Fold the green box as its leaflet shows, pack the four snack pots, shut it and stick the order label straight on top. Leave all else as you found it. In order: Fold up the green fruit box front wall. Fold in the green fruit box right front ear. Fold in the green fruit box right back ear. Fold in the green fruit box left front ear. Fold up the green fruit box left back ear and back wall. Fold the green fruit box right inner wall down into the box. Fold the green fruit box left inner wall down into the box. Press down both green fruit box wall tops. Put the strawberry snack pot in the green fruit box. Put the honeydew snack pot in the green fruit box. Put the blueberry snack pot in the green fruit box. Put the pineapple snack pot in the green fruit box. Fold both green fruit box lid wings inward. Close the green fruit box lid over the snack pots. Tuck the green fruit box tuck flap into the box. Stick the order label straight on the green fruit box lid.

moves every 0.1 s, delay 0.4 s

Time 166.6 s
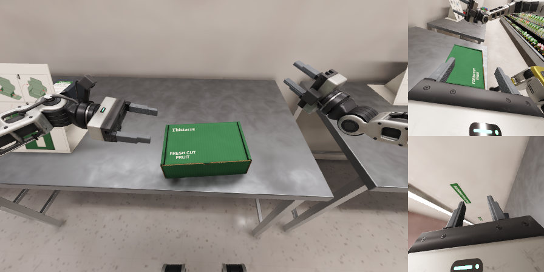C548 R570560370450485585493599513050e625539264 L468574325597524504504500400091e380553260 E500548

R535518498488511509500e503494494
R531517496490510509500e503495493
R527514496491509508500e503495494
R523513495492508506500
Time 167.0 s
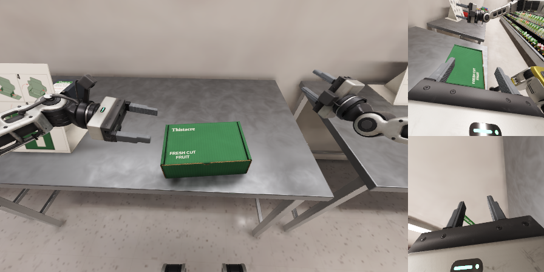C548 R587568373469500595482598494050e626534260 L468573325597524504504500400091e380553260 E500548

R518510495494507505500
R513509496495505505500
R509506497497503504500
R506504498498502502500
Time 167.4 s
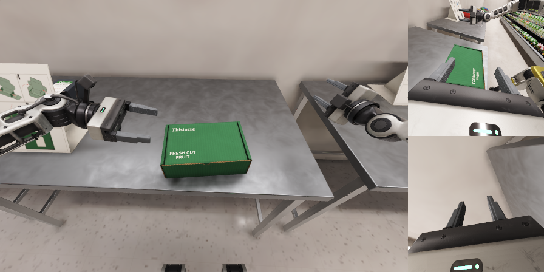C548 R601575371483513598467593482050e628532257 L468573325597524504504500400091e380553260 E500548

hold
hold
hold
B499500504
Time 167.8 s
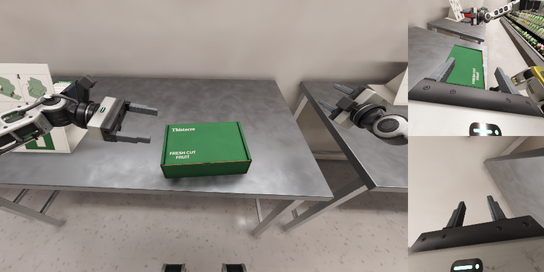C548 R608579369490519598459588478050e628532255 L468573325597524504504500400091e380553260 E500548

B498500511
R500499500 B496500520
R499499501 L499500500 B494500530
B492500539
B490499547
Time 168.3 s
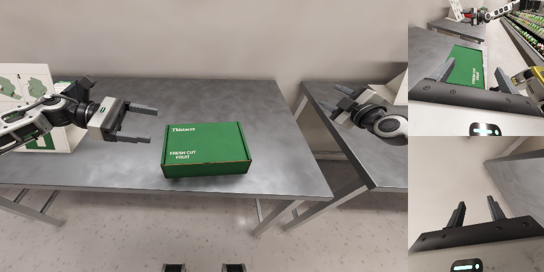C548 R608579369490520598458588478050e628532255 L468573325597524504504500400091e380553260 E500548

R500500500 B489499554
B488499560
R499500500 L499500500 B487500566
R499500500 B486499571
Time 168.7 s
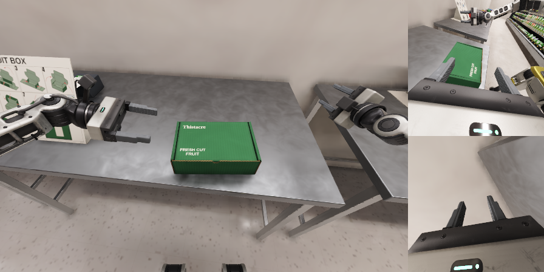C548 R608579370490520598458588478050e628532255 L468573325597524504504500400091e380553260 E500548

R499500500 B485499575
B484499577
B484499579
B484499580
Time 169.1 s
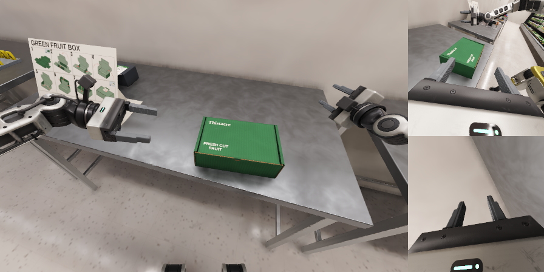C548 R608579370490520598458588478050e628532255 L468573325597524504504500400091e380553260 E500548

B484499580
R500500500 B485499578
B485498575
B486499571
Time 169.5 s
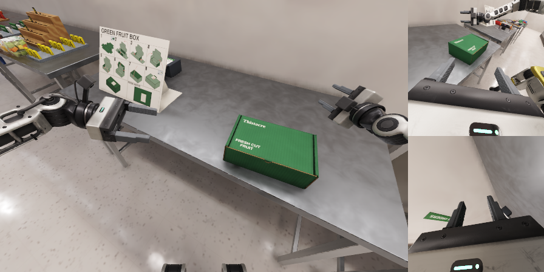C548 R608579370490520598458588478050e628532256 L468573325597524504504500400091e380553260 E500548

B487499566
B488499561
B489499554
R501500499 B490500547
